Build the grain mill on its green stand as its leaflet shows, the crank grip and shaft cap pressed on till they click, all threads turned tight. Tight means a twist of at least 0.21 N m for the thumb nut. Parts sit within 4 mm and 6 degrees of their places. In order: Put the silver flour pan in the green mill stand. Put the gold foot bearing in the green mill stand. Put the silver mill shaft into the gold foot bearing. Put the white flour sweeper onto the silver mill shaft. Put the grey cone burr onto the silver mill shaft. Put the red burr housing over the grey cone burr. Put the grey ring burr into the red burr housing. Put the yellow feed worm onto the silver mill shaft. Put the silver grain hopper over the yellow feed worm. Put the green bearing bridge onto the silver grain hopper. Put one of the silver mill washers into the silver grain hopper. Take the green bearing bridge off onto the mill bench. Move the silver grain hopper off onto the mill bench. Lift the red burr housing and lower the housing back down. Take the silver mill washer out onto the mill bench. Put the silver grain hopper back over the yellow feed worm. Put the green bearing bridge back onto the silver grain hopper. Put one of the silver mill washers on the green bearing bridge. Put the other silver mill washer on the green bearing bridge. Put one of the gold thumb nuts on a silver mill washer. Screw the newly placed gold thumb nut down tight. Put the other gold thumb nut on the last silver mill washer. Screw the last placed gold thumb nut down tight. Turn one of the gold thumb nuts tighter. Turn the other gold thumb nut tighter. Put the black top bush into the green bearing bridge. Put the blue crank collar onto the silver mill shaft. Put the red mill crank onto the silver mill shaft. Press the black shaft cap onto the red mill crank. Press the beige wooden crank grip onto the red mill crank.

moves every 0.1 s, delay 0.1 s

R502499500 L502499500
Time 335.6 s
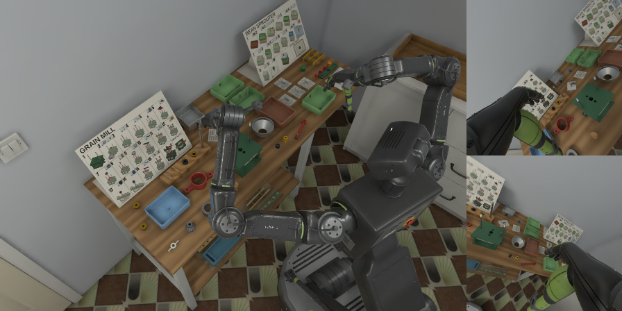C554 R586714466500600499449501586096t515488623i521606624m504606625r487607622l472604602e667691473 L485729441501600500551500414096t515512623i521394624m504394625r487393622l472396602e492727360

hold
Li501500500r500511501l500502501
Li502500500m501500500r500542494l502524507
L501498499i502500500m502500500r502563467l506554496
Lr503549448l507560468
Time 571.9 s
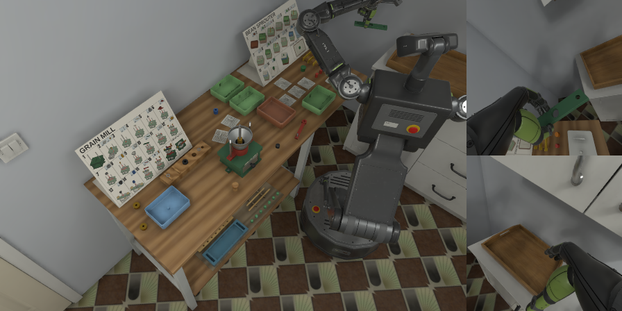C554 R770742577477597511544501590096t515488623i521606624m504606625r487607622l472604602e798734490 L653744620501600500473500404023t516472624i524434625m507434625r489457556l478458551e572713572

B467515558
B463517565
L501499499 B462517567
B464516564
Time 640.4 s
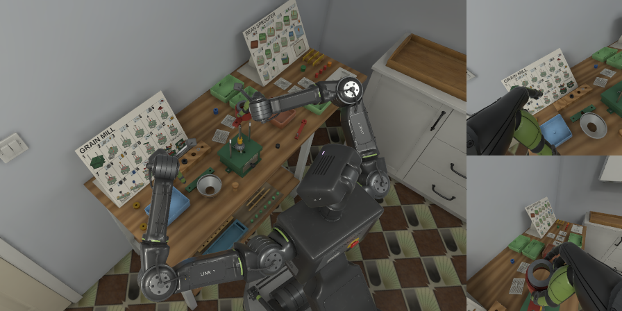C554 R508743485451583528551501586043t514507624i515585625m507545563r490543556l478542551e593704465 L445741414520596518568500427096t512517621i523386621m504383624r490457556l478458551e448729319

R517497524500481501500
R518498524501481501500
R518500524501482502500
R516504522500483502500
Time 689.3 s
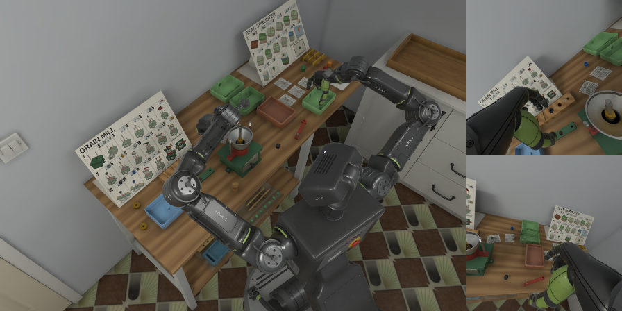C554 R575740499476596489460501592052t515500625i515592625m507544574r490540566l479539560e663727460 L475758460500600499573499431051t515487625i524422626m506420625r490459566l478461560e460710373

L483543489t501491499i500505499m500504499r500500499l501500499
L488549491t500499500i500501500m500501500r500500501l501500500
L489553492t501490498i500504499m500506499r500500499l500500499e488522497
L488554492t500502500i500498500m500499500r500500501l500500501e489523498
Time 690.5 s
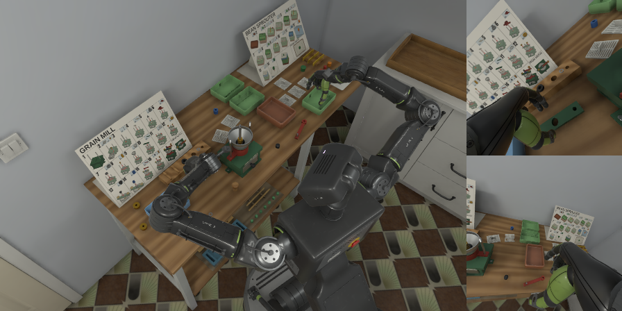C554 R575740499476596489460501592052t515500625i515592625m507544574r490540566l479539560e663727460 L460809451500600500572499430046t515484624i524423625m506422625r490459566l479461560e447733368

L500506499
L500514499
L500518499
L500516499
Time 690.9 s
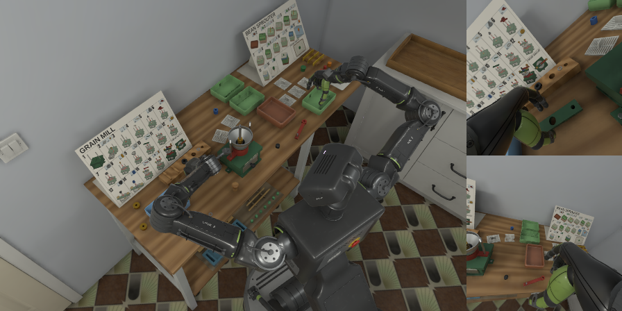C554 R575740499476596489460501592052t515500625i515592625m507544574r490540566l479539560e663727460 L460812451500600499572499430046t515484624i524423625m506422625r490459566l479461560e447735368

L500513498
L500508499e501503504
L500504499e501498502
Le500499500
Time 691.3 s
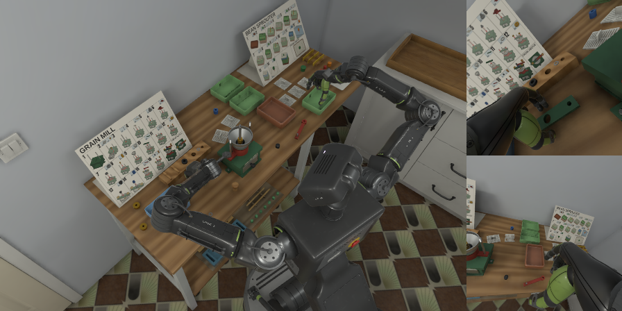C554 R575740499476596489460501592052t515500625i515592625m507544574r490540566l479539560e663727460 L460818451501600499572499430046t515484624i524423625m506422625r490459566l479461560e447738370

hold
hold
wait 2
Lt500494500i500504500m500505500
L500500498
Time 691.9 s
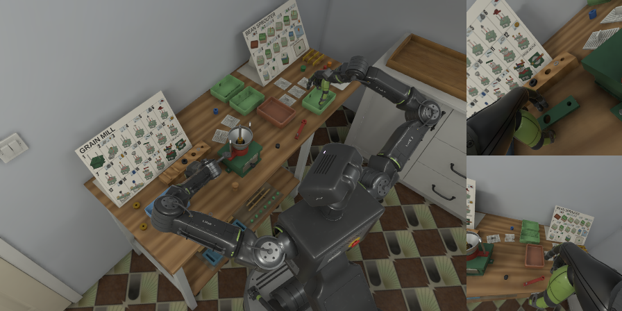C554 R575740499476596489460501592052t515500625i515592625m507544574r490540566l479539560e663727460 L460818451500600500572500430045t515483624i524423625m506423625r490459566l479461560e447737370

Li500504500m500505500
Lt500496500i500504500m500505500
Lm500505500
Lt500496500i500504500m500505500
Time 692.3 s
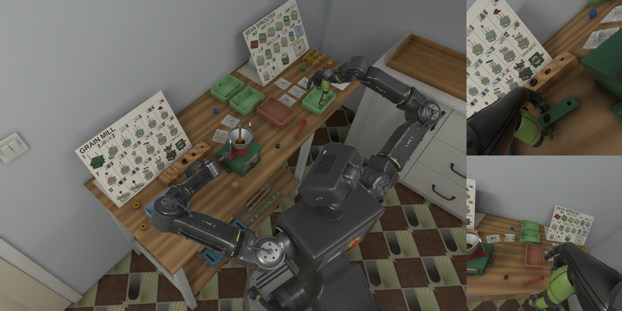C554 R575740499476596489460501592052t515500625i515592625m507544574r490540566l479539560e663727460 L460818451500600500572499430034t515478624i524429625m506429625r490459566l479461560e447737370

Lt500496500i500504500m500505500
Lt500495500i500504500m500505500
Lt500495500i500504500m500501500
Lt500494500i500504501m500499500
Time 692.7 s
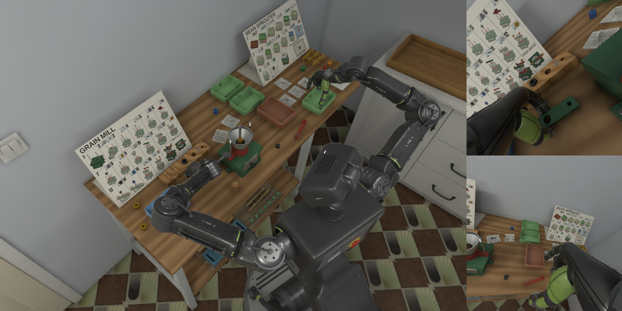C554 R575740499476596489460501592052t515500625i515592625m507544574r490540566l479539560e663727460 L460818451501600499572499430027t515476625i524433625m506434625r490459566l479461560e447737370

Lt500498499i500499500m500501499
Lt500491498i499503499m500505499r500500499l500500499
Lt501484495i499506497m500508497r500500497l500500497
Lt502478493i499509497m499510496l501500497
Lt502479494r500500497
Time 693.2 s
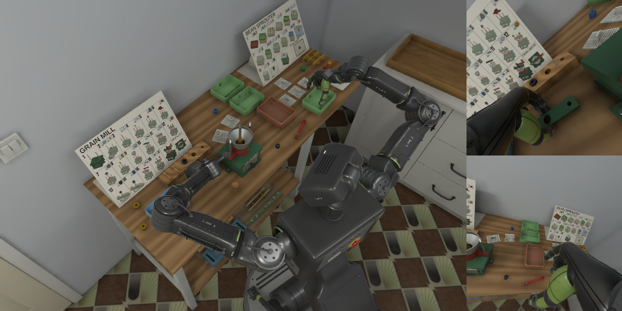C554 R575740499476596489460501592052t515500625i515592625m507544574r490540566l479539560e663727460 L460818451501600499572499430024t515474624i523435625m506435625r490459565l479461559e447737370

Lr500500497l501499497
Li499509498
Lr500500497l500500498
Lr499500497l500500498
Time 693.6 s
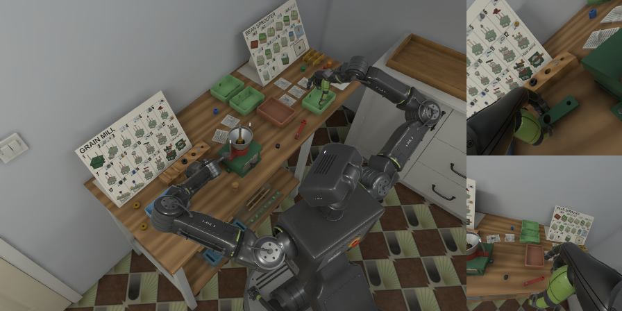C554 R575740499476596489460501592052t515500625i515592625m507544574r490540566l479539560e663727460 L460818451501600499572499430023t515473624i524435625m506436625r491459561l479460555e447737370

hold
Lt501480494r500499497l500499498
L500496499
L501491499
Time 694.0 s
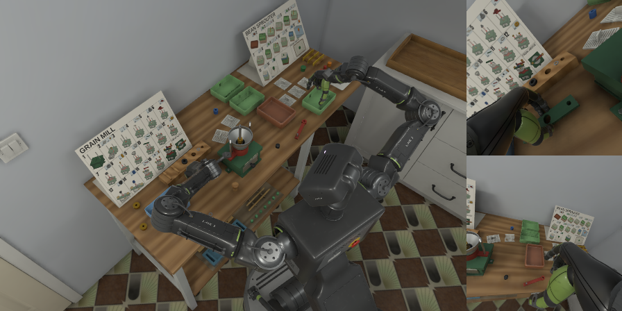C554 R575740499476596489460501592052t515500625i515592625m507544574r490540566l479539560e663727460 L460818451501600500572499430023t515473624i524435625m506436625r490459558l479460553e447737370

L502480500r499499499l500499499
L504468501
L506457503e504478496
L507452503e506475497
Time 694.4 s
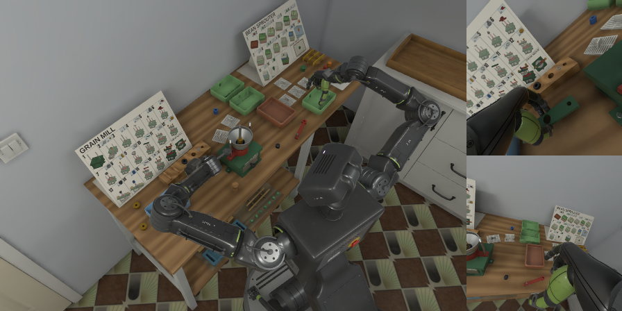C554 R575740499476597488460501592052t515500625i515592625m507544574r490540566l479539560e663727460 L460813451500600500572499430023t515473624i524435625m506436625r490458557l478459552e447734368

L508448504e507475497
L508447504e508475498
L508447504e509476499
L508447503e510477499
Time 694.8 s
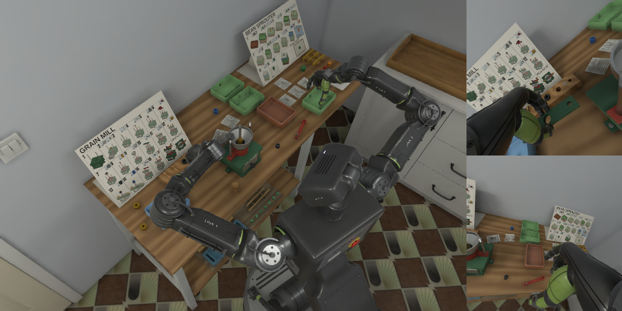C554 R575740499476596489460501592052t515500625i515592625m507544574r490540566l479539560e663727460 L464789454500600500572500430023t515473624i524435625m506436625r490458556l478459551e450723367

L508447503
L508446504500499500500
L509448504
L509449505e514479504
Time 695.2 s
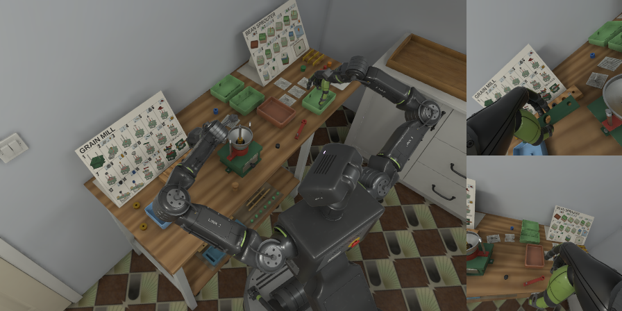C554 R575740499476596488460501592052t515500625i515592625m507544574r490540566l479539560e663728460 L467766456500600500572500431023t515473624i524435625m506436625r490458556l478459551e455714367

L514456507e517480509
L522466512e519483516
L530479517e522487524
L538490523500499500500e526490530
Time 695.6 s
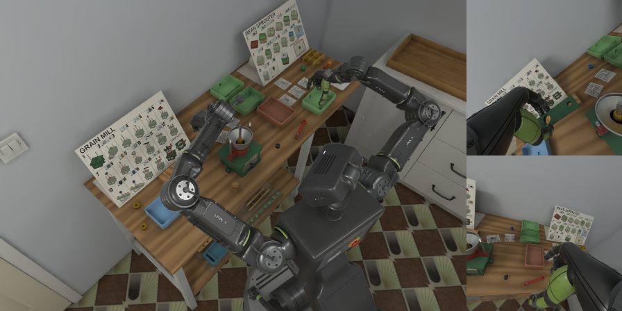C554 R575740499476597489460501592052t515500625i515592625m507544574r490540566l479539560e663727460 L474748460500600500572499431023t515473624i524435625m506436625r490458556l478459551e462706371

L542500525e528494533
L542506525e528498533
L538512522e525501530
L532517518501499500500e522504526
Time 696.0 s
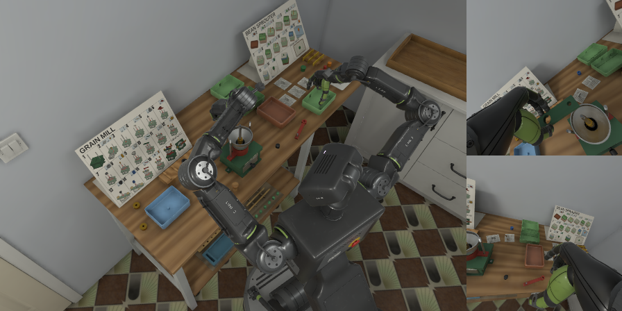C554 R575741499476596488460501592052t515500625i515592625m507544574r490540566l479539560e663727460 L491747471500600499573499432023t515473624i524435625m506436625r490458556l478459551e474703385

L524518513
L514515508
L506508503
L502503500
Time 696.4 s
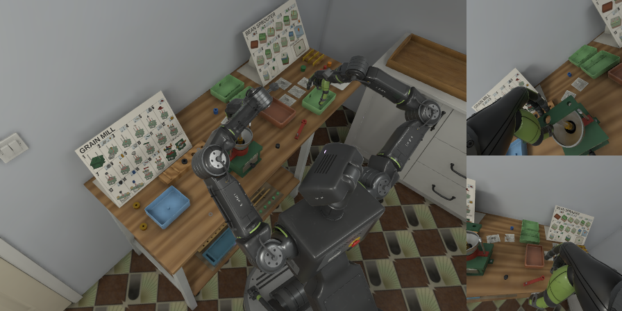C554 R575740499476596489460501592052t515500625i515592625m507544574r490540566l479539560e663727460 L503754478500600500574500432023t515473624i524435625m506436625r490458556l478459551e481705394

hold
hold
hold
L499501498501501499500
L499503498502502498500
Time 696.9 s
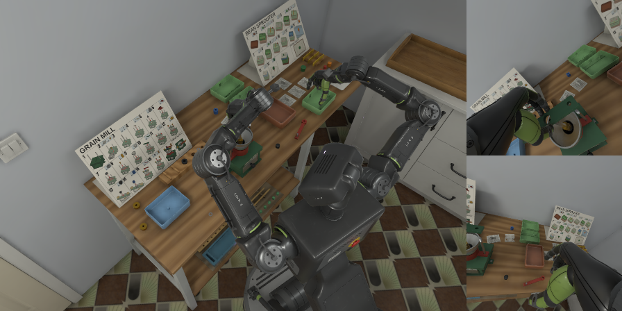C554 R575740499476596489460501592052t515500625i515592625m507544574r490540566l479539560e663727460 L503755478500600500574500432023t515473624i524435625m506436625r490458556l478459551e481705395

L499507498502502498500
L499510498
L499512498501500500500
L499514499t502481495i498510497m500509497r500499499
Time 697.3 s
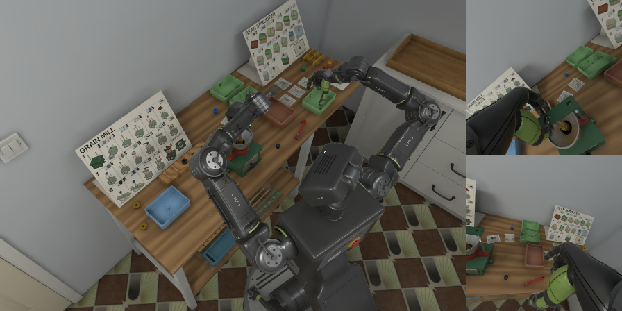C554 R575740499476596489460501592052t515500625i515592625m507544574r490540566l479539560e663727460 L503759478502600502572499431023t515473624i524435625m506436625r490458556l478459551e478707394

L500513499
L500510498
L500506498
hold
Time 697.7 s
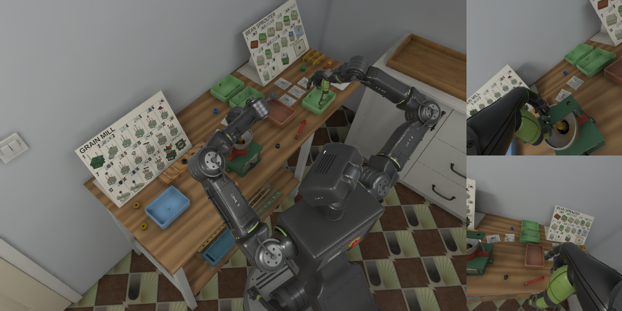C554 R575740499476596488460501592052t515500625i515592625m507544574r490540566l479539560e663727460 L503765478502600502572500431023t515473624i523435625m506436625r490457556l478459551e477709395

hold
hold
L500499499500501500500
L499501499499501500500
L499502499
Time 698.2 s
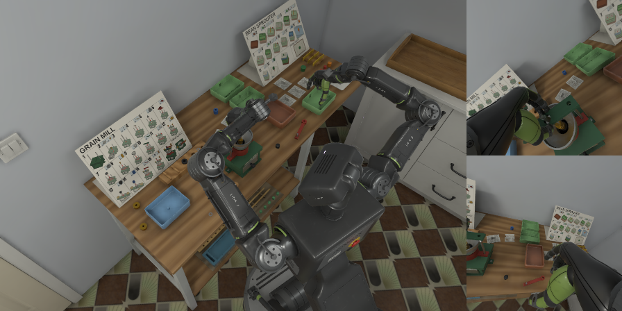C554 R575740499476596489460501592052t515500625i515592625m507544574r490540566l479539560e663727460 L503766478502600502572500430023t515473624i523435625m506436625r490457556l478459551e477709395

L500504499e502499501
L500506498
L500507498
L499507499
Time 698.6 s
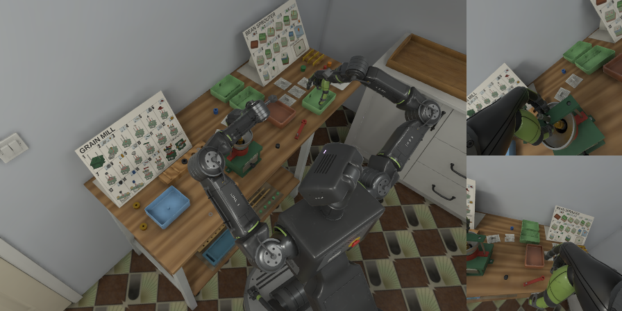C554 R575740499476596489460501592052t515500625i515592625m507544574r490540566l479539560e663727460 L503769478502600501572499430023t515473624i523435625m506436625r490457556l478459551e477710395

L500506499
L500503499
L500501499
hold
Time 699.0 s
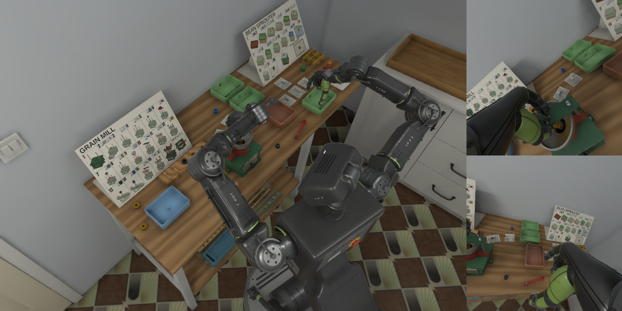C554 R575740499476596489460501592052t515500625i515592625m507544574r490540566l479539560e663727460 L503771478502600501572499430023t515473624i523435625m506436625r490457556l478459551e477711396

L499500499500501500500t501481495
L499500498
L499500497500499500500
L500500497500499500500
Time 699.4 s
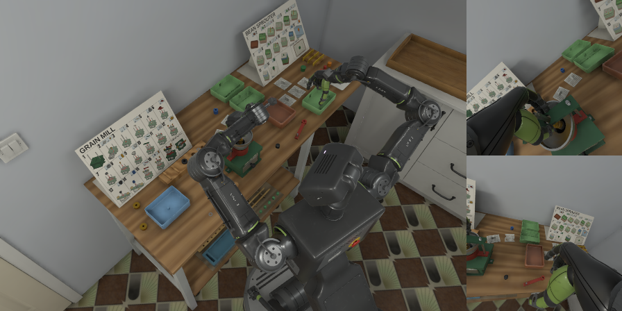C554 R575740499476596489460501592052t515500625i515592625m507544574r490540566l479539560e663727460 L503771478502600501571499430023t515473624i523435625m506436625r490457556l478459551e476711396

L501499498500501500500
L501499499
L500499499500499500500
L500500499
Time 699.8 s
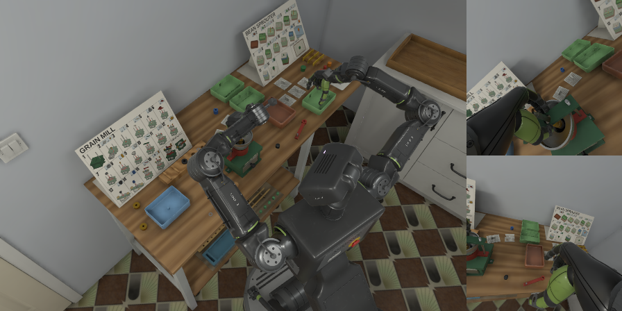C554 R575740499476596488460501592052t515500625i515592625m507544574r490540566l479539560e663727460 L503772478502600501571499430023t515473624i523435625m506436625r490457556l478459551e476711396

L500501499
L499502499501501500500
L499502498
hold
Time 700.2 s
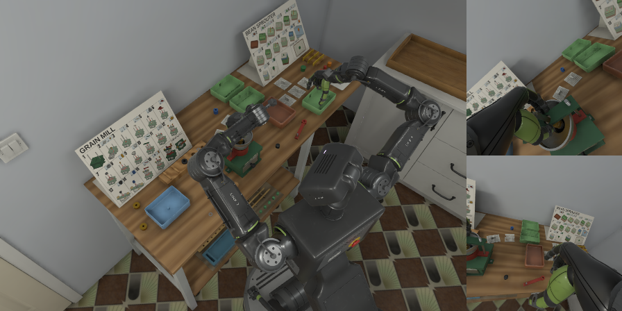C554 R575740499476596489460501592052t515500625i515592625m507544574r490540566l479539560e663727460 L503773478502600502571500430023t515473624i523435625m506436625r490457556l478459551e476712396

hold
hold
L499499499503501497500
L498500499505502495500
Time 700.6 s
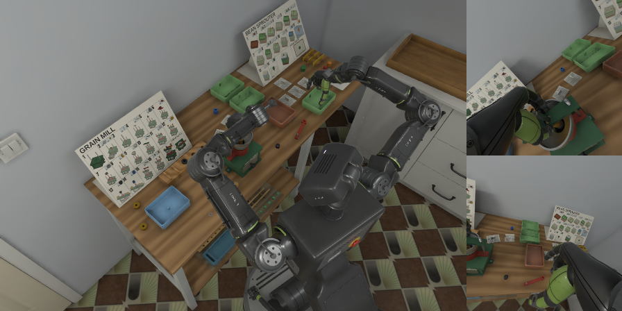C554 R575740499476596489460501592052t515500625i515592625m507544574r490540566l479539560e663727460 L503773478503600502571500430023t515473624i523435625m506436625r490457556l478459551e476712396

L498500499504502496500
hold
L499500499500501500500t499480494
hold
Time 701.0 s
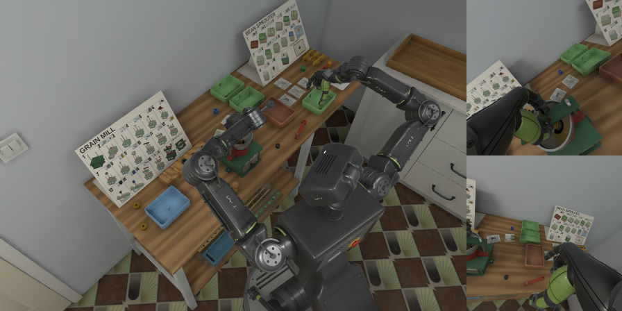C554 R575740499476596489460501592052t515500625i515592625m507544574r490540566l479539560e663727460 L503773478507600506570500428023t516474625i523436625m506437625r490457556l478459551e473713394

hold
hold
L499500498500499500500
L500500498500498500500
L501500498500498500500
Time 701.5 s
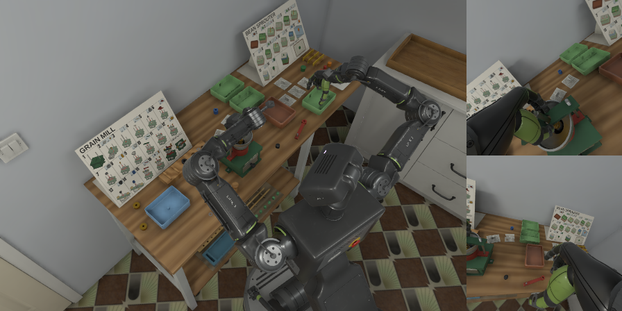C554 R575740499476596489460501592052t515500625i515592625m507544574r490540566l479539560e663727460 L503774478507600506570499428023t515474625i523436625m506437625r490457556l478459551e473713394

hold
hold
L499499498500501500500
hold
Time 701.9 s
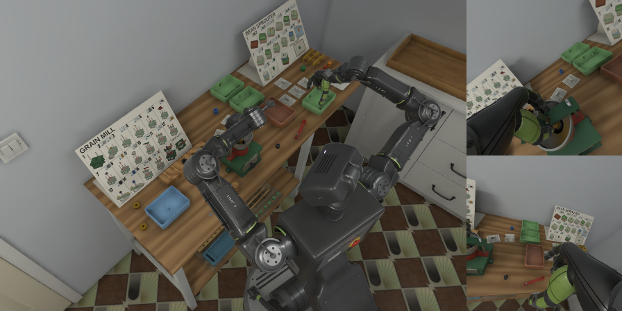C554 R575740499476596489460501592052t515500625i515592625m507544574r490540566l479539560e663727460 L503774478507600506571499430023t515474624i523436625m506436625r490457556l478459551e473713394

hold
hold
L499500500501502500500
L499500501501503500500
hold
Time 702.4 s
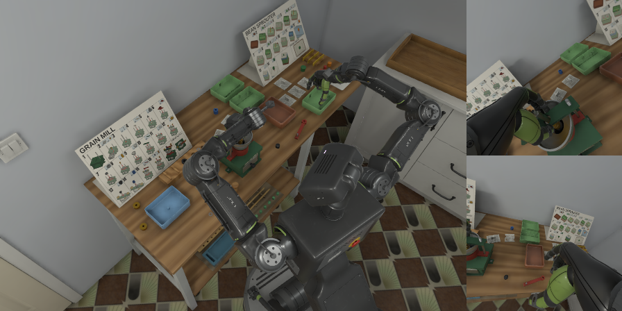C554 R575740499476596489460501592052t515500625i515592625m507544574r490540566l479539560e663727460 L503774478507600506569500428023t515474624i523436625m506437625r490457556l478459551e473713394

L499499500500502500500
L498500500500502500500
hold
L498499499
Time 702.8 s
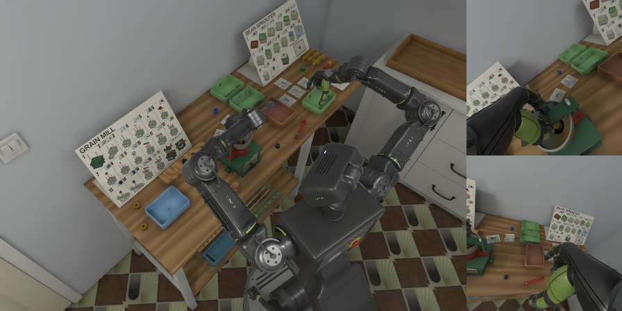C554 R575740499476596489460501592052t515500625i515592625m507544574r490540566l479539560e663727460 L503774478507600506568499426023t515474625i523436625m506437625r490457556l478459551e472714394

L499499499500499500500
L500500499500498500500
L500500499501498500500
L501499499501498500500
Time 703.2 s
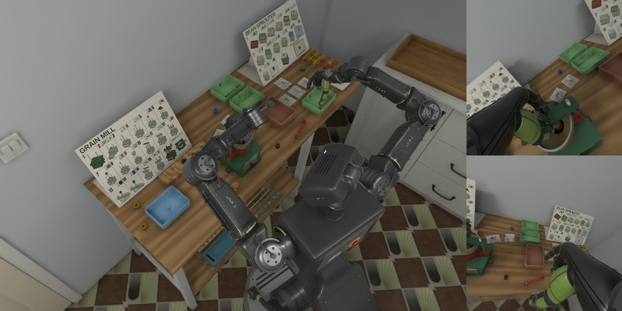C554 R575740499476596489460501592052t515500625i515592625m507544574r490540566l479539560e663727460 L503774478507600506569499428023t515474625i523436625m506437625r490457556l478459551e473714394

hold
L500500499
L499499499500501500500e501498499
Le501498499
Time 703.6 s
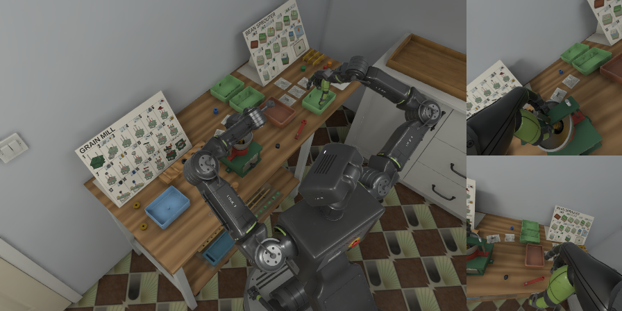C554 R575740499476596489460501592052t515500625i515592625m507544574r490540566l479539560e663727460 L503774478507600506570500429023t515474624i523436625m506437625r490457556l478459551e473713394

L499500499500501500500
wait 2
Lt499490498i500504499m500504499
Lt499500500i500501500m500501500
Lt500502500i500498500m500498500
Lt500504500i500496500m500496500
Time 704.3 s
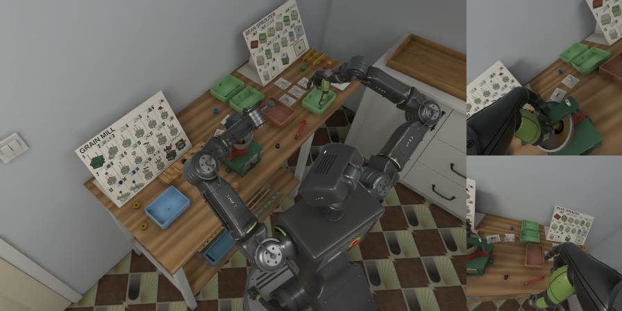C554 R575740499476596489460501592052t515500625i515592625m507544574r490540566l479539560e663727460 L503774479507600506569499428025t515476625i523435625m506437625r490457556l478459551e473713394

Lt500506500i500491500m500490500r500501502l500501502
Lt500505499r501503503l500501504
Lt500502499i501496500r500502506l500501503
L500498498t500499500i501499500r500501504l501501505
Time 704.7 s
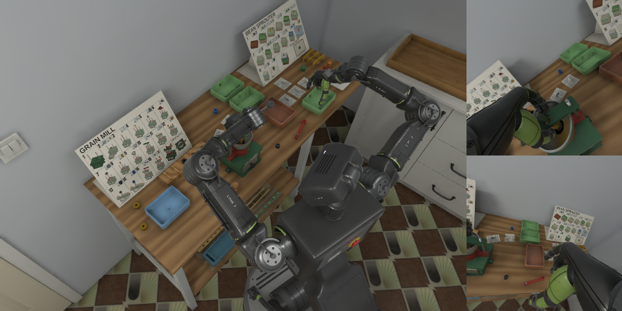C554 R575740499476596488460501592052t515500625i515592625m507544574r490540566l479539560e663727460 L503774479507600506569499428039t515481625i523428625m506428625r490459558l478459553e473713394

Ll501501504
Lr500500502l501501504
Lr500500502l500500502
Lr500500502
Lr500500502
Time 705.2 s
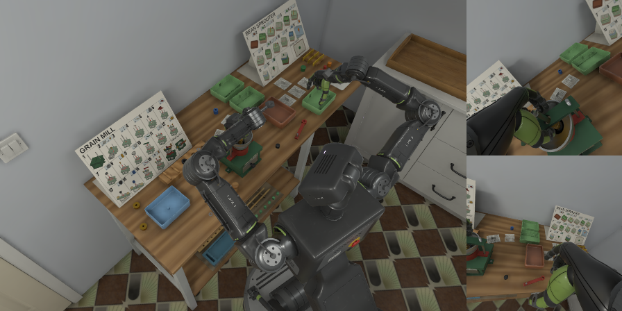C554 R575740499476596489460501592052t515500625i515592625m507544574r490540566l479539560e663727460 L503774478507600506569499428039t515480625i524427625m506426625r490460564l478461559e473713394

L500496498r500500502
L500491498
L499487499
L499486499
L500489498
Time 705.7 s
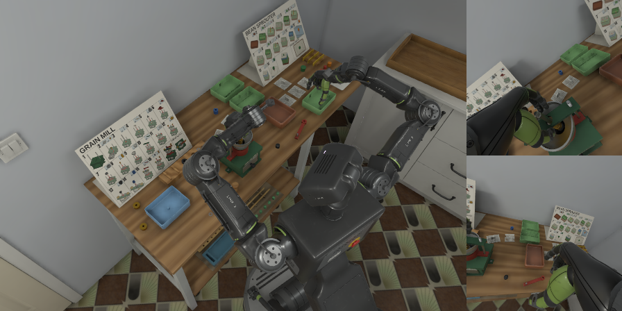C554 R575740499476596489460501592052t515500625i515592625m507544574r490540566l479539560e663727460 L503771478507600506569499428039t515480625i524427625m506426625r490460566l478461559e473712393

L500494498
hold
hold
Li500499500
Lt500503500i499495501m500504498
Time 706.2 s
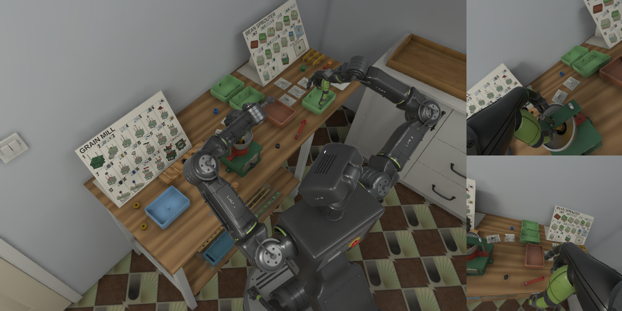C554 R575740499476596489460501592052t515500625i515592625m507544574r490540566l479539560e663727460 L502768478507600506569499428039t515480625i524427625m506426625r490460566l478461559e473711393

Lt500513501i497485502m499517488
Lt500524501i495478501m499529468
Lt500527498i494475497m500523459
Lt501518497i495484496m501511466
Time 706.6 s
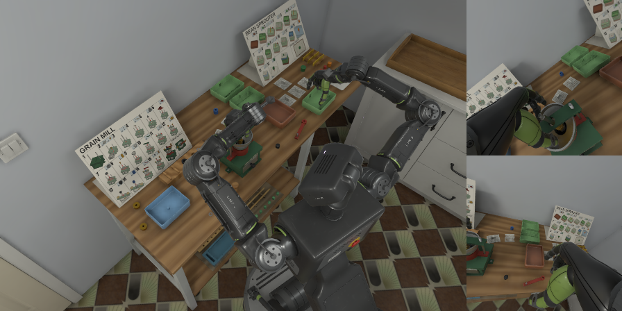C554 R575740499476596489460501592052t515500625i515592625m507544574r490540566l479539560e663727460 L502768478507600506569499428055t514499626i520406627m505452601r490460566l478461559e473711393

Lm501502485
Li498497499m501501494
Li499499500m500500497
hold
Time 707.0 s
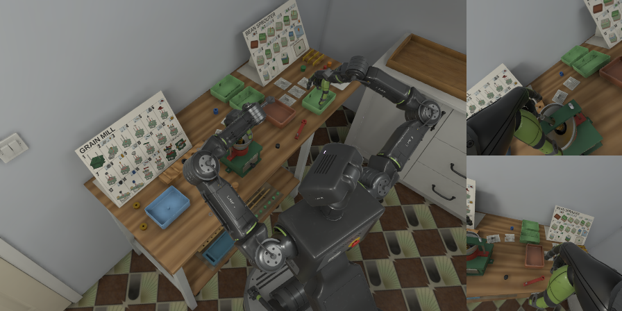C554 R575740499476596489460501592052t515500625i515592625m507544574r490540566l479539560e663727460 L502768478507600506569499428071t515512623i516394623m506457577r490460566l478461559e473711393

hold
L491496490t500495501i500506502
L481493481500499501500t500489501i500511502e487494481
L472489473t500486500i500512501e482492473
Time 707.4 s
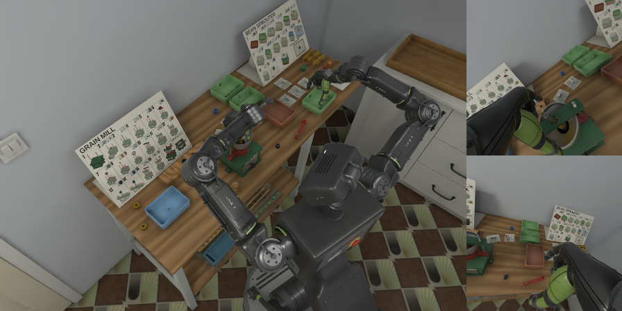C554 R575740499476596488460501592052t515500625i515592625m507544574r490540566l479539560e663727460 L500767476507600506570500428066t515509624i515398625m506457575r490460566l478461559e472711391

L466488468500499502500t500488497i500511497e478494467
L464487465500498502500t500490491i500510491e478497464
L464488465499498502500t500488484i501513483e479499463
L464492466499499502500t500491486i501511486e480502463
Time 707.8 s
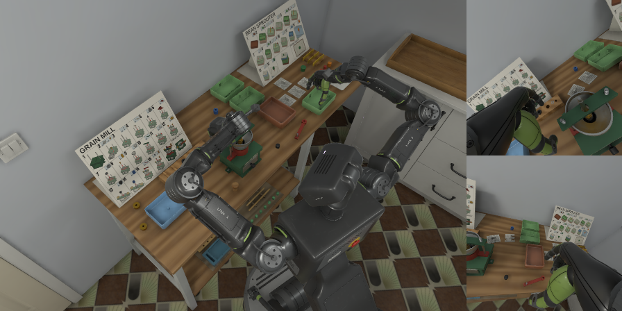C554 R575740499476596489460501592052t515500625i515592625m507544574r490540566l479539560e663727460 L485762462504600506571502430040t516491618i515416619m506457575r490460566l478461559e463708377

L465498467499499502500t500489491i501509492e482506464
L468510469499499502500t501489497i501509498e483511467
L470520471499499502500t501490499i501512500e483515471
L471528473500498501500t501491500i500505500e483518472
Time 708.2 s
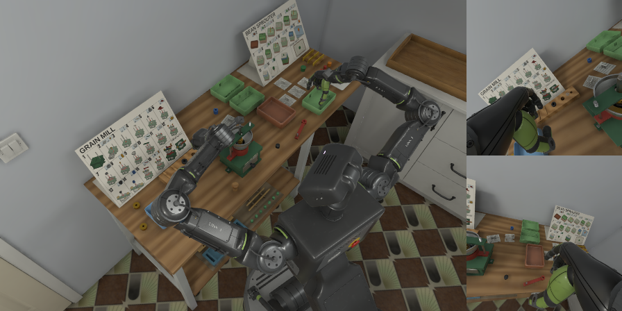C554 R575740499476596488460501592052t515500625i515592625m507544574r490540566l479539560e663728460 L470764449500600505572503431019t517477607i517429608m506457575r490460566l478461559e455711361

L471532473500498501500i501505500
L472534473499499502500t501496500
L473534473499499502500t500504499i501504498m500500499
L473534473t500496496i501511495m500500497r500499498l501500498
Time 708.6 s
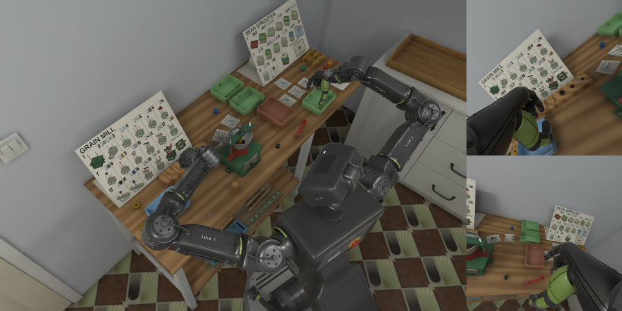C554 R575740499476596489460501592052t515500625i515592625m507544574r490540566l479539560e663727460 L458779437498600504573504432009t518470607i518436608m506457574r490460566l478461559e448720349

L474532475500499501500t500500499i500502499m500499500r500500501l501500500
L478526479500499502500t501491497i501507497m500500499r500500499l500500499e496517477
L483520483t500500502i499495503m500500502r500500501l500500501e499511483
L490511490t500501502
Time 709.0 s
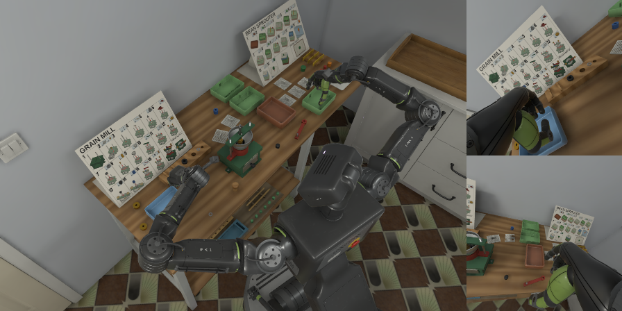C554 R575740499476597489460501592052t515500625i515592625m507544574r490540566l479539560e663727460 L447792427496600504574505433002t518466604i519443605m506457573r490460565l479461559e444730337

hold
hold
hold
hold
